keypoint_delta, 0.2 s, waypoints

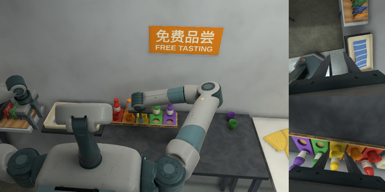R -26 1021 1071, 5 87 50, -100 1 9, 59. L -537 888 896, 2 98 17, 10 -18 98, 59. Base. Camera 1076, -1 63 77, 100 1 0

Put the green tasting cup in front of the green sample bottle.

R499472484500500499500500499 L500500500500500500500500500 B500500500
